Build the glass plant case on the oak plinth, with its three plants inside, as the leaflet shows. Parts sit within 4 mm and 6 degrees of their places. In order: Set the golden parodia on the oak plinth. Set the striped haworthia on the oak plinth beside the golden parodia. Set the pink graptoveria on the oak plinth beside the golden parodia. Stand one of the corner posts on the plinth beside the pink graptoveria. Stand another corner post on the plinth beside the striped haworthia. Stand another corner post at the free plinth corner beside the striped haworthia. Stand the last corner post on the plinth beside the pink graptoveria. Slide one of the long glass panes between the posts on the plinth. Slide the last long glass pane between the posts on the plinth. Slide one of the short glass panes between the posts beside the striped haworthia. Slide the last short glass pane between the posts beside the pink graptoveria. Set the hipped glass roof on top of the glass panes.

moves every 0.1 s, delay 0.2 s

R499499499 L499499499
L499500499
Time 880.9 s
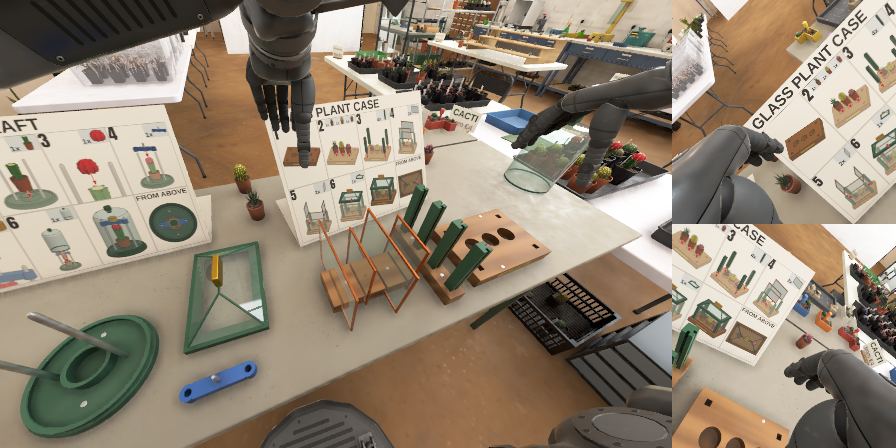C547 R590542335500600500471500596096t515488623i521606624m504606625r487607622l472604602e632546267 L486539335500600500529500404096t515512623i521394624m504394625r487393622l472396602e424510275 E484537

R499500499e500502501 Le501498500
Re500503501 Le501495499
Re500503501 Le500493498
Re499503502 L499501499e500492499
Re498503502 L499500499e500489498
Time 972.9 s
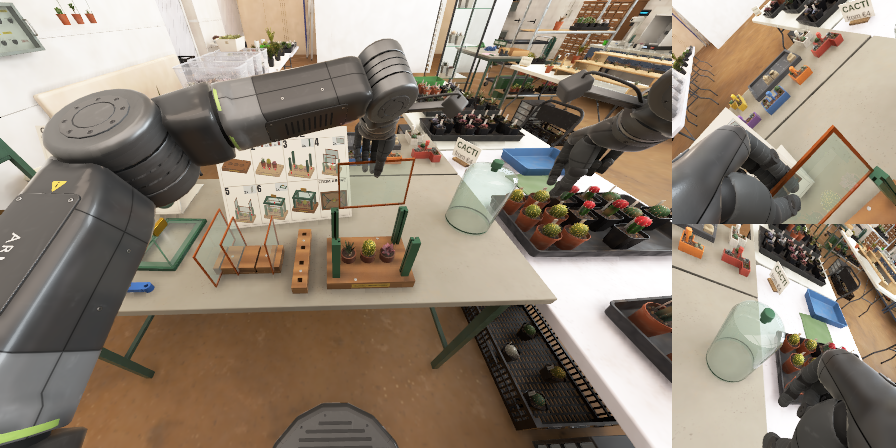C545 R602557341500600500546500589016t515525624i515569626m506543574r490540566l478539560e632530254 L522563363500600506487506401000t516461624i521446625m504449626r488453622l472451609e444526307 E499540

L499502499500503502500
L499501499500502501500
L499500499
hold
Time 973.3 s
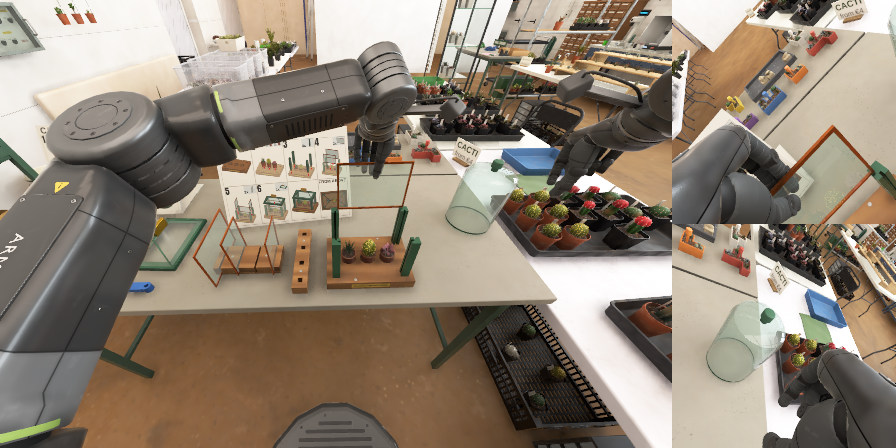C545 R602557341500600500546500589016t515525624i515569626m506543574r490540566l478539560e632530254 L522564363498600505483504402000t516461624i521446625m504449626r488453622l472451609e445527307 E499540

L499498499
hold
hold
hold
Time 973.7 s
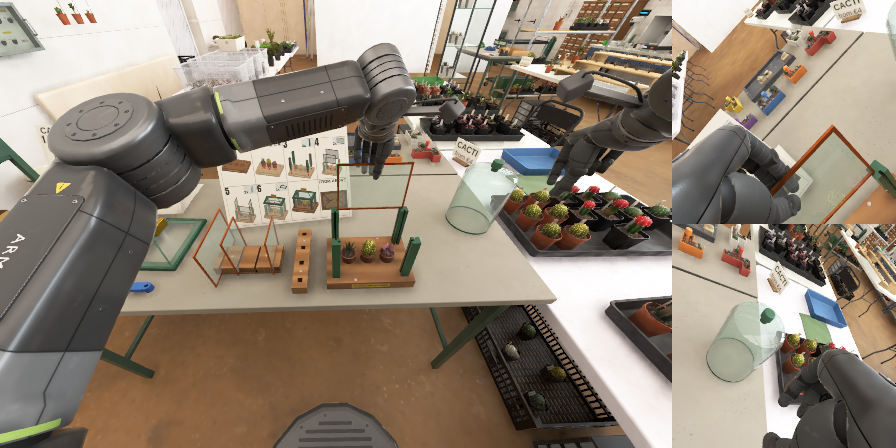C545 R602557341500600500546500589016t515525624i515569626m506543574r490540566l478539560e632530254 L522564363498600505483504402000t516461624i521446625m504449626r488453622l472451609e445527307 E499540

L499497498
hold
hold
hold
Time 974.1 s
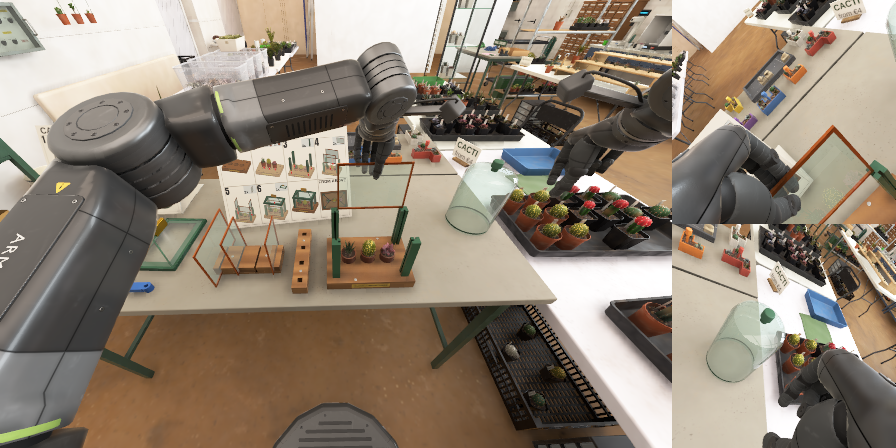C545 R602557341500600500546500589016t515525624i515569626m506543574r490540566l478539560e632530254 L522564362498600505483504402000t516461624i521446625m504449626r488453622l472451609e445526307 E499540

L498500499
L498501500499500500500
L498503500
L499503499
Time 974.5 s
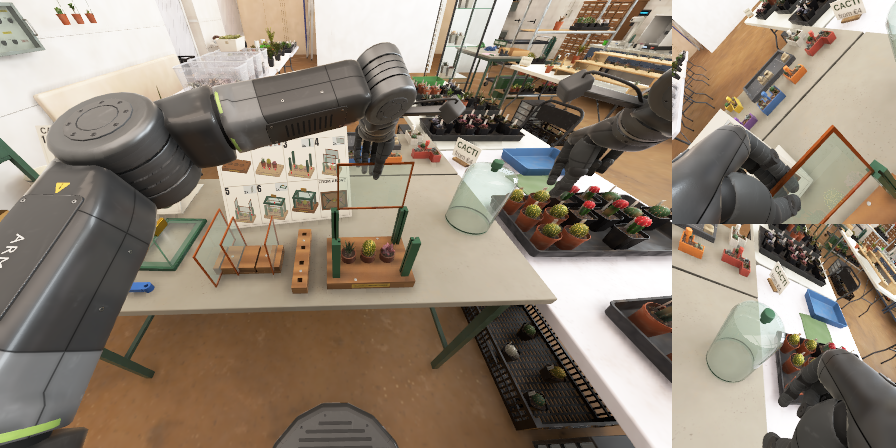C545 R602557341500600500546500589016t515525624i515569626m506543574r490540566l478539560e632530254 L522564363498600504483504402000t516461624i521446625m504449626r488453622l472451609e444527307 E499540

hold
L499499498
Li499505498m500502499r500502499
hold
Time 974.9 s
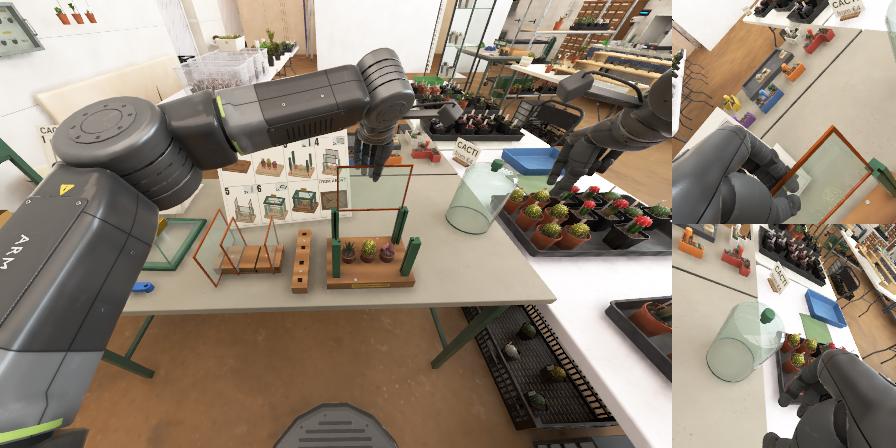C545 R602557341500600500546500589016t515525624i515569626m506543574r490540566l478539560e632530254 L522566363498600504483503402000t516461624i521446625m504449626r488453622l472451609e444528307 E499540

L499500499
L499507499
L499516499
L498528499
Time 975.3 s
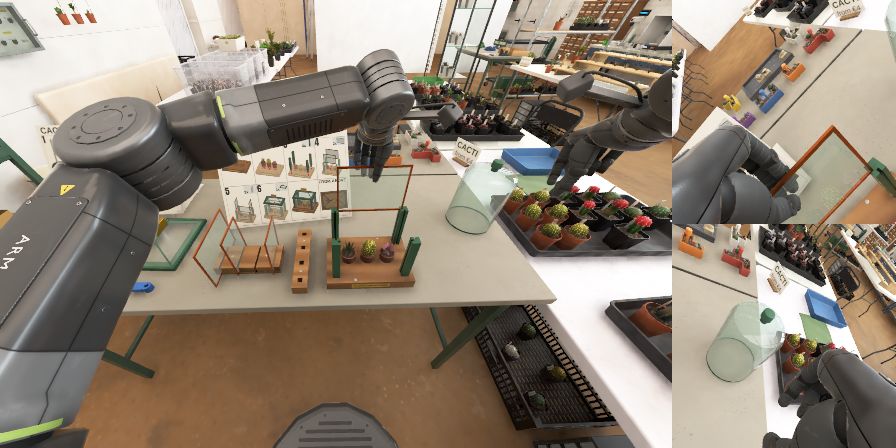C545 R602557341500600500546500589016t515525624i515569626m506543574r490540566l478539560e632530254 L522567363498600504483503402000t516461624i521446625m504449626r487453622l472451609e444528307 E499540

L498536499e499514504
L499541499
L499541499
L499537498
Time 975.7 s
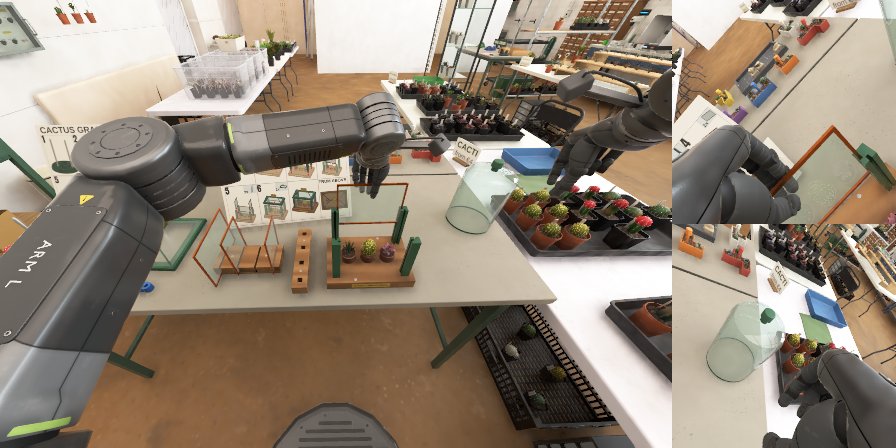C545 R602557340500600500546500589016t515525624i515569626m506543574r490540566l478539560e632530254 L522582363498600504483503402000t516461624i521446625m504449626r487453622l472451609e443535309 E499540

L499530499
L498520499
L499511498
L499504499
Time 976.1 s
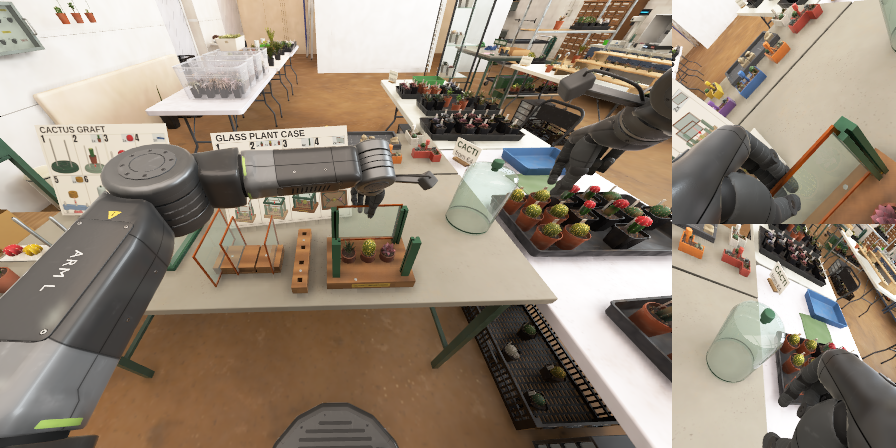C545 R602557340500600500546500589016t515525624i515569626m506543574r490540566l478539560e632530254 L522596362498600503483503402000t516461624i521446625m504449626r487453622l472451609e443542310 E499540

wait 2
Lt499490497r501502499
Lt499493498i500504499
L499499499t500498499i500501499m500501499r500501500
L499500499t500501500i500499500m500499500r500499500
Lt500501500m500498500r500498500l500498500
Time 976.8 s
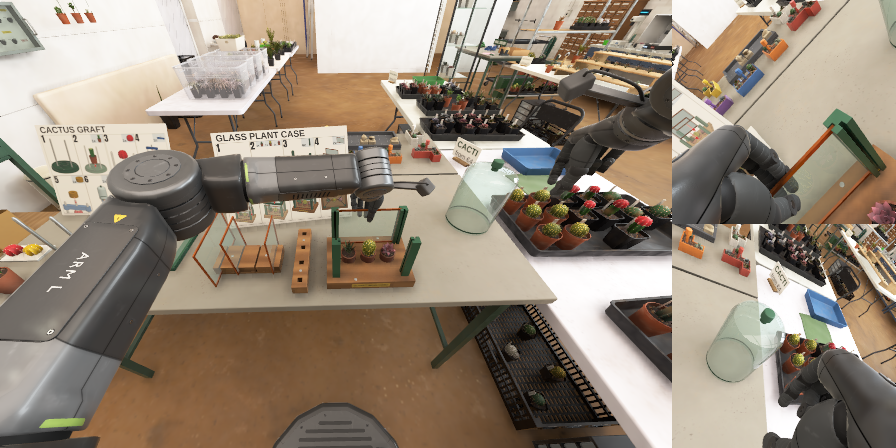C545 R602557341500600500546500589016t515525624i515569626m506543574r490540566l478539560e632530254 L522597363498600504483503402000t516462625i521446625m504449625r487453622l472451609e443543310 E499540

L499499499t500501500i500498500m500498500r500497500l500497500
Lt500502500i500497500m500497500r500497500l500496500
L499497499t500506500i500494500m500493500r500493500l500493500
L499489499t500510500i500489500m500487500r500487500l500486500
L498479499t500510500i500490500m500487500r500483501l499487501e500485498
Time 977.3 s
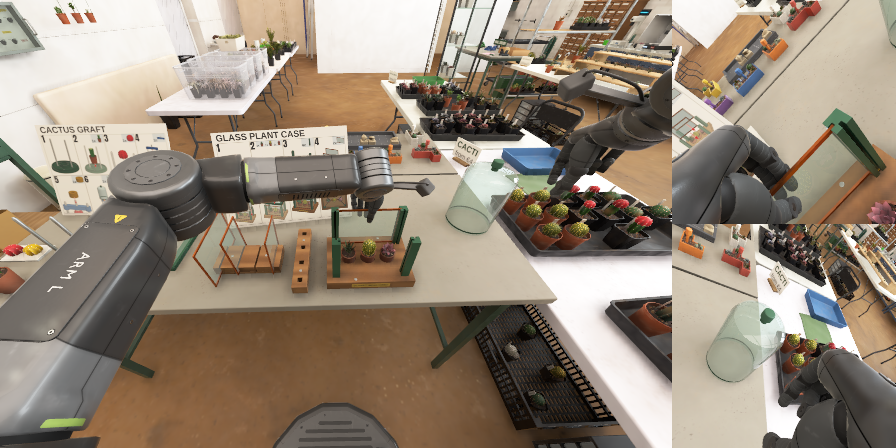C545 R602557341500600500546500589016t515525624i515569626m506543574r490540566l478539560e632530254 L522598363498600504483503402005t516464625i521443625m504446625r487450622l472448609e443543310 E499540

L496472498500502500500r500488500l500488501e498483498
L491471497500504500500t499503500r500493499l500493500
L476477496500508500500l501496500
L460483494501513500500r500499500
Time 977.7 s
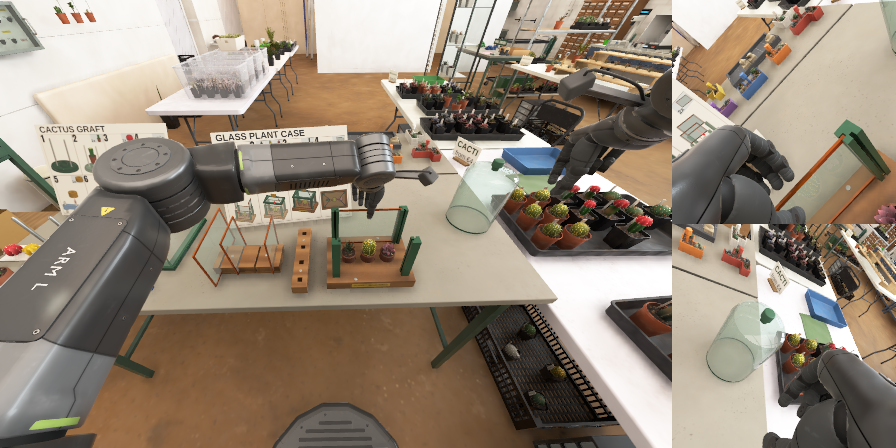C545 R602557340500600500546500589016t515525624i515569626m506543574r490540566l478539560e632530254 L521588362498600504481503402027t516474625i521432625m504432625r487433622l472432610e440537309 E499540

L454491493500514500500
L456495493500514499500e451500488
L461497494500515499500e457502487
L465497494500517500500
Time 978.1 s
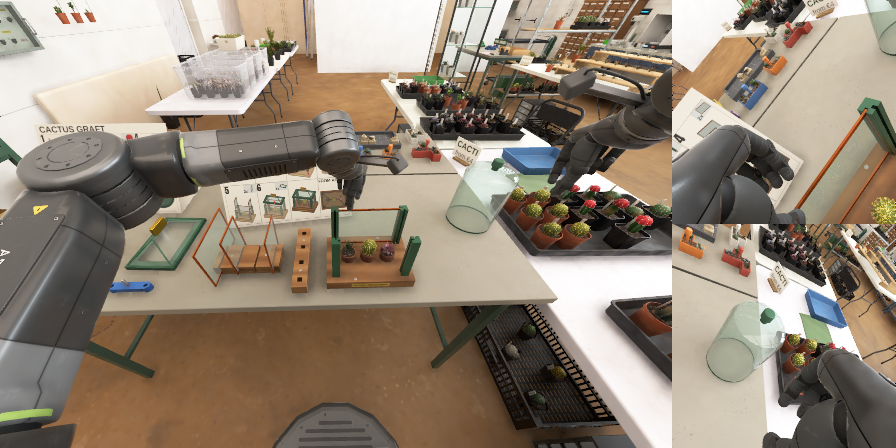C545 R602557340500600500546500589016t515525624i515569626m506543574r490540566l478539560e632530254 L505583360498600505464504407029t515475625i521432625m504432625r487431622l473429610e419537305 E499540

L465498494500518500500
L462499494500518499500
L458499494500518499500
L455499493500518499500
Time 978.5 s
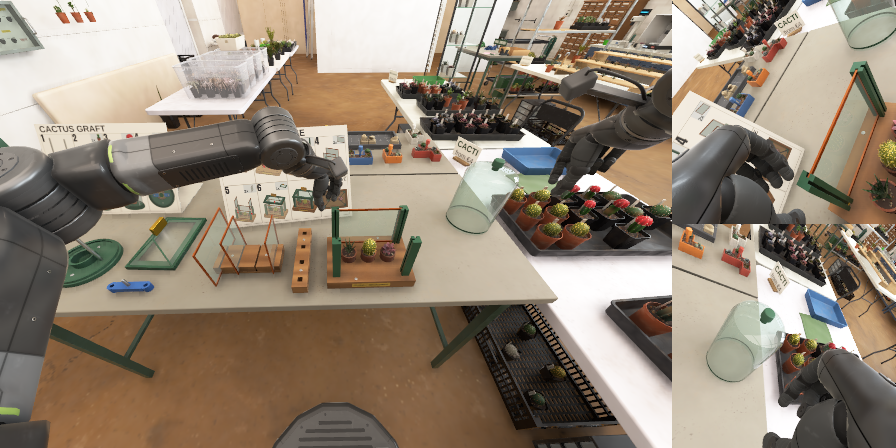C545 R602557340500600500546500589016t515525624i515569626m506543574r490540566l478539560e632530254 L490582358500600506441505419029t515475625i521432625m504432625r487431622l473429610e402540298 E499540

L455498493500518499500
L455499493500519500500e473509478
L454500494500519500500
L455500493500518500500
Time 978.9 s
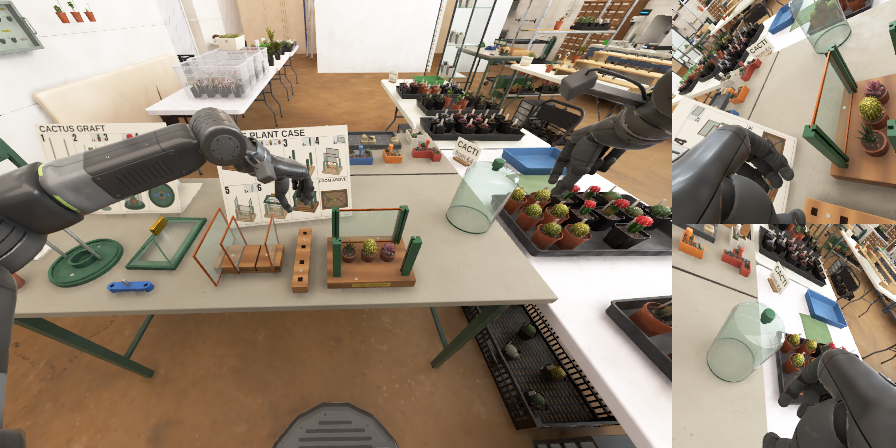C545 R602557340500600500546500589016t515525624i515569626m506543574r490540566l478539560e632530254 L471582355503600505422506438029t515475625i521432625m504432625r487431622l473429610e389546288 E499540

L456501493500518500500
L458500494500519499500
L460502494499519499500
L462504494499518500500
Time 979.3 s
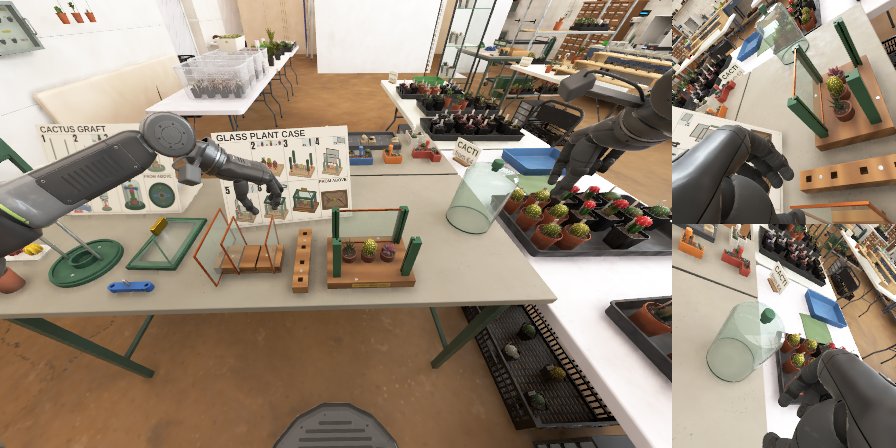C545 R603557341500600500546500589016t515525624i515569626m506543574r490540566l478539560e632530254 L452583352505600505408507462029t515475625i521432625m504432625r487431622l473429610e381551281 E499540

L461506494500518500500e497503497
L461508494500518500500e498502498
L458511494500517500500e499503500
L459515494500516500500e500505501
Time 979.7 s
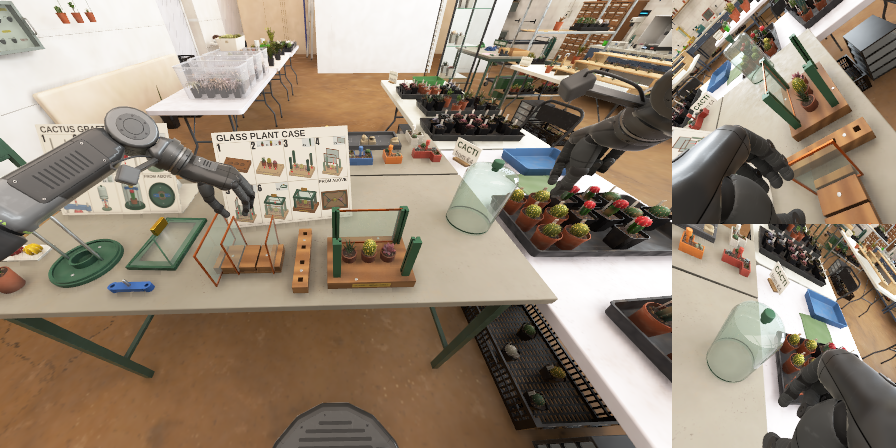C545 R603557341500600500546500589016t515525624i515569626m506543574r490540566l478539560e632530254 L435585349508600503401508488029t515475625i521432625m504432625r487431622l473429610e380553279 E499540

L468514495500513500500
L480510497499509500500
L491505498
L498501499500501501500
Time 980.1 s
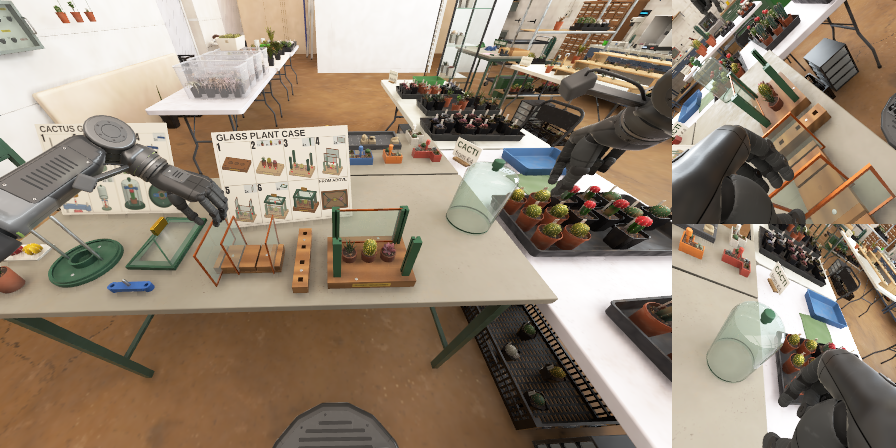C545 R603557341500600500546500589016t515525624i515569626m506543574r490540566l478539560e633530254 L420591347509600501401509510029t515475625i521432625m504432625r487431622l473429610e380555279 E499540

hold
hold
hold
hold
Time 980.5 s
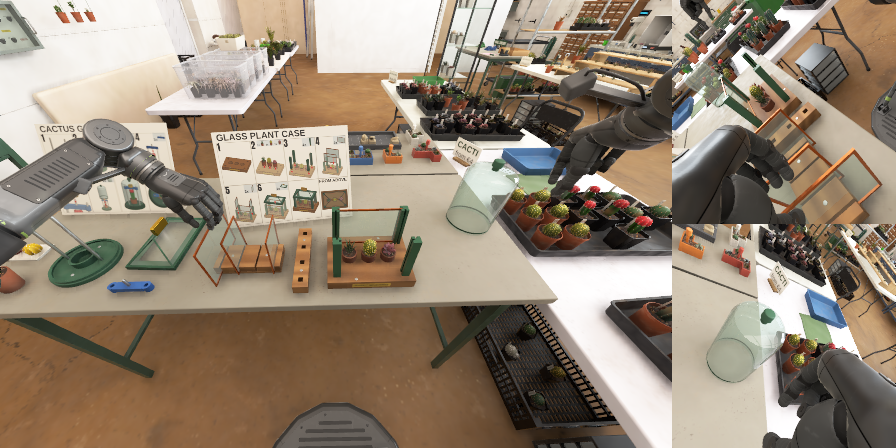C545 R603557341500600500546500589016t515525624i515569626m506543574r490540566l478539560e632530254 L419591347508600500401508512029t515475625i521432625m504432625r487431622l473429610e380555279 E499540

L501500499
hold
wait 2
L500505499t500493500i500505500m500505500r500505500l500505500
L501511499
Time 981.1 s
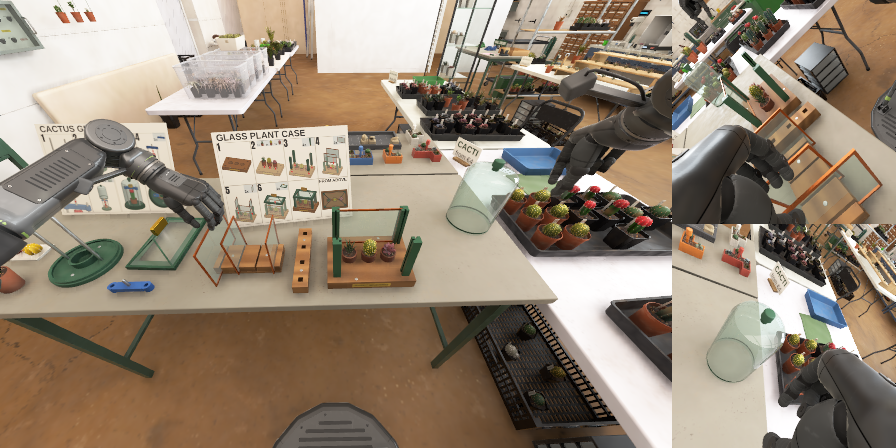C545 R603557341500600500546500589016t515525624i515569626m506543574r490540566l478539560e632530254 L419592347508600500401508512029t515475625i521432625m504432625r487431622l473429610e380555279 E499540

L501518499t500494500i500505500m500505500r500506500l500505500
L500521500t500494500i500505500m500505500r500506500l500506500
L500518499t500495500i500505500m500505500r500506500l500506500
L500512499t500494500i500505500m500505500r500506500l500506500
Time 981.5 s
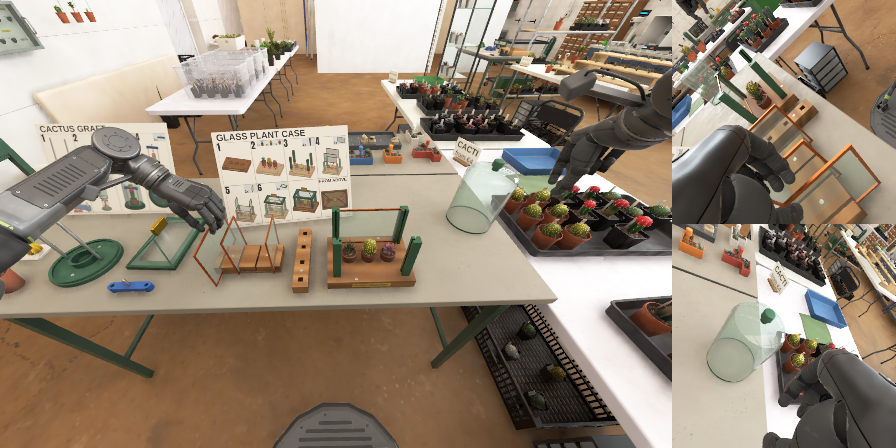C545 R603557341500600500546500589016t515525624i515569626m506543574r490540566l478539560e632530254 L420598347508600500401508512016t515468625i521437625m504437626r487437622l472435610e380558279 E499540

L500506499t500494500i500505500m500506500r500506500l500506500
Lt500494500i500505500m500506500r500506500l500506500
Lt500495500i500506500m500506500r500505500l500505500
Lt500496498i500502499m500501499r500504500l500505500
